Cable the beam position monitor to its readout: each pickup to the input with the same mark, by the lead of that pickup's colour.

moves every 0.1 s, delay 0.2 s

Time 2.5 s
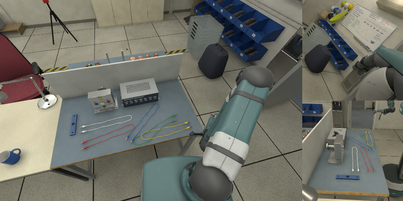C555 R589700343523588542549452573096t515488623i521606624m504606625e582584324

hold
B500500503
B500500512
B500500524
B500500535
R499500500 B500500545
B500500555
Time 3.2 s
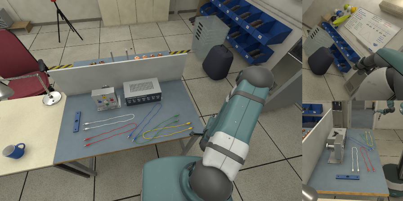C555 R589700343523588542549452573096t515488623i521606624m504606625e583584323

B500500563
R499500500 B500500569
B500500573
B500500576
R500500500500500500500 B500500578
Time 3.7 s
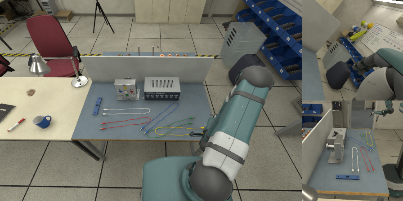C555 R588700343523588542549452573096t515488623i521606624m504606625e584584323

B500500577
B500500574
B500500570
B500500564
B500500556
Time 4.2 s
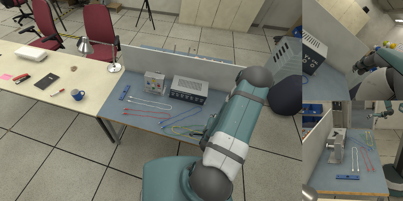C555 R588700343523588542549452573096t515488623i521606624m504606625e584584323

B500500547
B500500537
B500500526
R501500500 B500500514
B503500504
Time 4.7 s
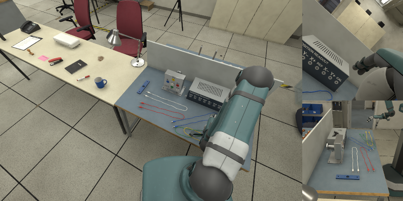C555 R588700343523588542549452573096t515488623i521606624m504606625e582584324

B514500499
B530500499
R500501503 B544500500
B552500500
B554500500
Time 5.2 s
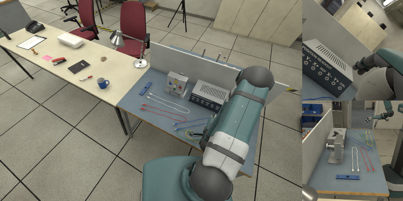C555 R588700344523588542549452573096t515488623i521606624m504606625e582584323

B550500500
B540500500
B526500500
hold
hold
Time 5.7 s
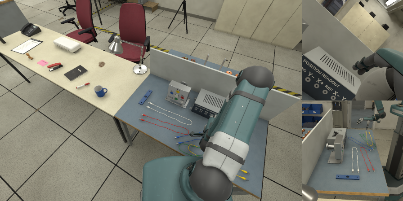C555 R589700343523588542549452573096t515488623i521606624m504606625e582584321

hold
hold
hold
hold
hold
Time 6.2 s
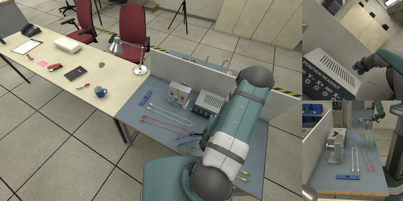C555 R589700343523588542549452573096t515488623i521606624m504606625e582584324

hold
Ri499500500m500491500
Ri497500500m500470494
Ri495500500m501447474
Ri495500500m502449453
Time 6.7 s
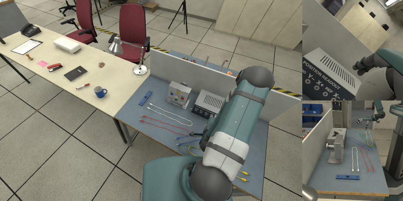C555 R589700343523588542549452573096t515488623i521606624m504601625e582584324

Rm502470457
Rm501491475
hold
Rm500500498
hold
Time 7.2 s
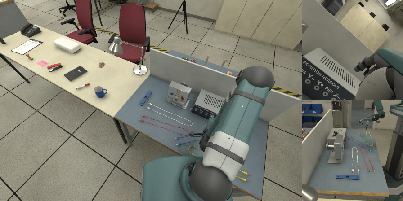C555 R589700343523588542549452573072t515488623i515605624m506544576e582584324

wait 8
R510509491496502498500t500510501i500485501
R520518482492504496500t500512501i500483498
R528524476489505495500t500513500i500485495
R533527472486505494500t500510497i501486483
R535529470485505494500t500511490i501488485
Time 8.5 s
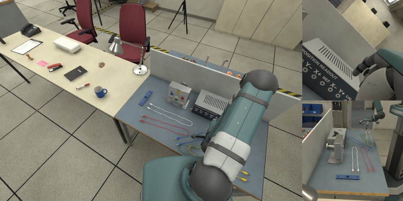C555 R594705338528590534550456575054t515498624i515589623m506544575e586587323

R536530469485505495500t500513484i501490490
R537530469485505497500t500509486i501491497
R538530468485505498500t501511491i501495500
R538531467485504498500t501510497i500495500
R537531468485503499500t501510499i500496500
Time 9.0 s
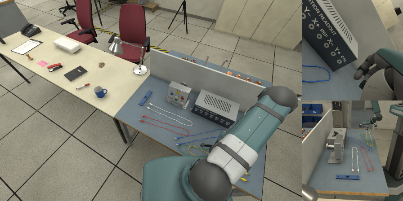C555 R614722321537592506554473580027t516515608i517572608m506544575e602595312

R536530469486502500500t500502500
R535528469486502500500
R531524472488501501500t500501500i500499500
R525520478491500501500t501503500
R515511487495500501500t500501499i500498499
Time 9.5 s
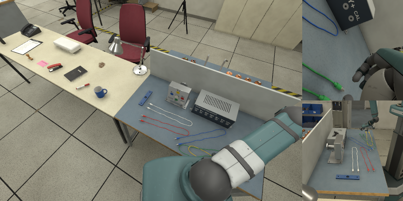C555 R633738304538590480557494582017t516523607i517567608m506544574e614604298

R505503495t501505498i501493498m500500498
Rt500502499i500498499m500500499
R500500500500500500500t501506498i501496498m500500498
R500502500t500499501i499504501m500500501
R498512502500499500500
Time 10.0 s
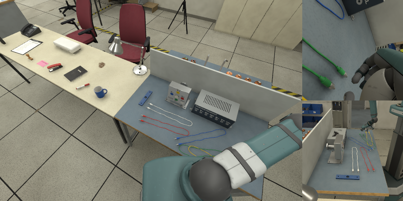C555 R639742299537589474557500582010t517528606i518563606m506544573e618606292

R495522505500498500500
R495526505
R497525503500499500500
R498520501
R498514501
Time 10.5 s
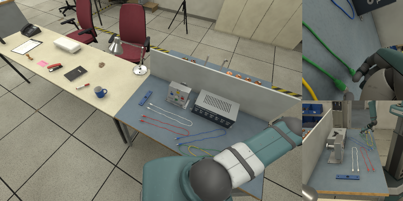C555 R637752300538589475555500583013t517528606i517567607m506544574e618615294

R499507501
hold
hold
Rt501505500i501496501
Ri500496501
hold
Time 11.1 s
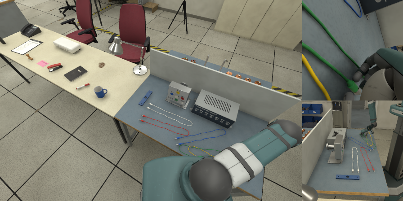C555 R637756301538589475555500583012t517527606i517566607m506544574e618621295

Ri500496500
Rt500501500i500495500
Rt500498500
Rt500496500i500496501
Ri500496501
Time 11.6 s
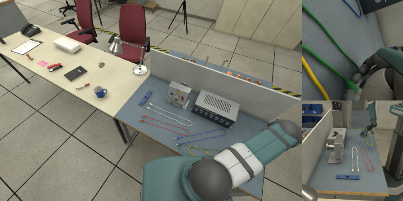C555 R637756301538589475555500583005t518533606i518561607m506544574e618621295

Ri500496501
Ri500496501
Ri500496501
Ri500496500
Ri500498500
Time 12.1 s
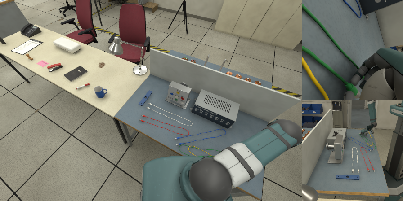C555 R637756301538589475555500583006t517529606i519557607m506544574e618621295

Rt500504499i500498499m500500499
Rt500508497i501495497m500500497
Rt501510496i502492495
Rm500500497
Rt501507496i502489495m500500497
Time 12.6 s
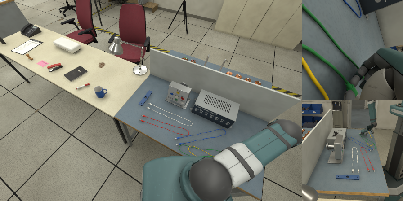C555 R637756301538589475555500583003t518531606i519555607m506544573e618621295

Rm500500497
Rt499507496m500500497
hold
Rm500500497
hold
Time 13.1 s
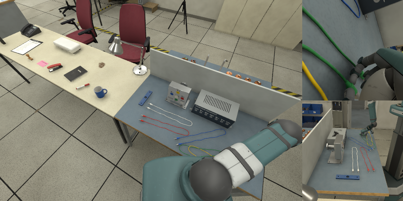C555 R637756301538589476555499583001t519534606i522555607m506544568e618620295

Rt501506496m500500497
hold
hold
Rm500501499
hold
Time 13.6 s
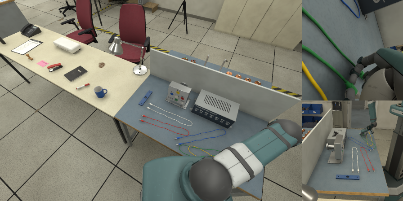C555 R637756302538589476555499583001t518534606i523555608m506544564e618620295

hold
R497496499499499500500t501508495i498488493
R495486502499498500500t502509495
R493476509499496499500t502507496
R487471515500494499500t501503498i498491495m500501499
R479471523500491499500t501502498i498492495
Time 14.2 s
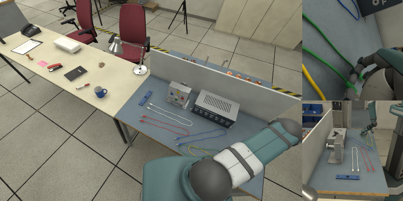C555 R636753302538589476554500584001t518534606i522555608m506545563e617617295

R473473531500488499500
R470477536500486499500t500504497i502491495
R468481538500485498500t500506496i502490494
R466484538500485498500t499507495i502489493
R466485539500485499500t500508494i502488492
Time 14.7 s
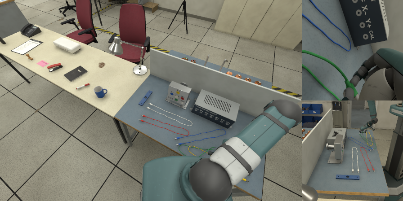C555 R624738316544588483538499593002t520533607i519555608m506546562e608604307

R466485540501485499500t500510494i503487491
R465486540501485499500
R465486540501485499500i503487492
R465486540501485499500
R465487540501485499500t499508495i502488493
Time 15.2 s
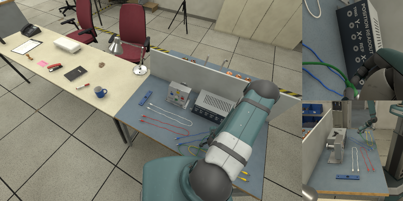C555 R607730337550587497510498599002t520534606i519555608m506546562e591596322

R466487540501486499500t499506496i502490494
R465488540501487499500t499507496i502488493
R465488539501487499500t499506496i501489493
R466487539501488499500t499505497i502491494
R467488537501489499500t499504497i502492495
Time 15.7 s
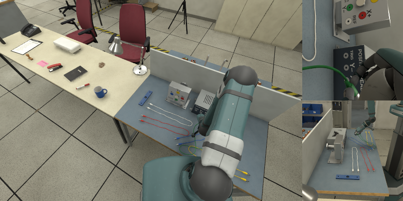C555 R589723359551585511483497599002t520534606i519555608m506546562e573588330

R471490533502491499500t499502498i501493496
R476492527501493499500t499502498
R485495516500496500500
hold
R498500501501500500500
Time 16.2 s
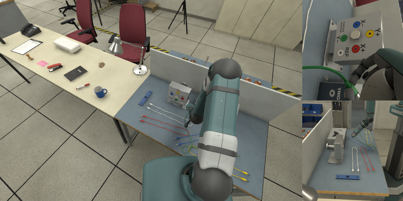C555 R573717377549584522465496593002t519533607i520555609m506546562e559584333

hold
hold
hold
R495503503497497499500
R489507507494493497500
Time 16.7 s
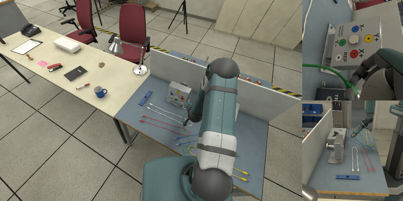C555 R572716379549584524463495593002t519533607i519555609m506546562e558583333

R483510511492490495500
R479512514490487495500
R475515517488485494500i501492495
R471517519486482493500t499504497i501491494
R468518520486481493500t500506496i502489493
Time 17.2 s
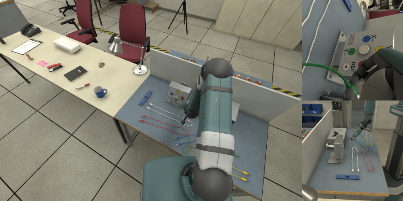C555 R565720383551583521451508587002t519533607i519555609m506546562e553585335

R468519520486481493500t500507496
R469518521486481493500t500508495i503487492
R470518522487481494500t500510494i503486491
R478517525489485495500
R487515527492489496500
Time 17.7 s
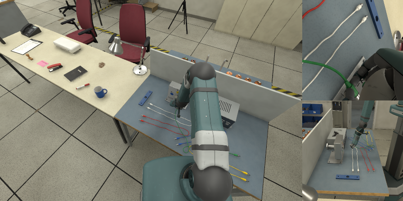C555 R550730394556581518428537559002t519533607i519555608m506546562e542593339

R497511525495494498500
R503507520
R503503511
R501501503
Rt499506496i502490493
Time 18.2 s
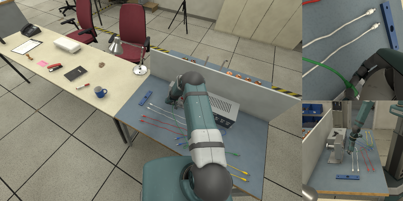C555 R545737407558580517422548540002t519533607i519555608m506546562e539606342

Rt498502498i501493495
hold
R501500500500500500500
R503503503500501500500
R506506505
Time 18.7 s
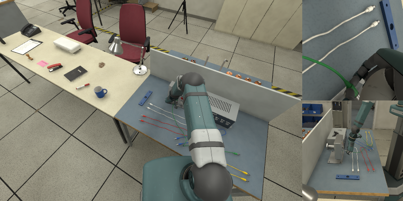C555 R545738408558580517422548540002t518533607i519555608m506546562e539607342

R505506505
R503502505
R503500505500501500500
R503499505
R503499504
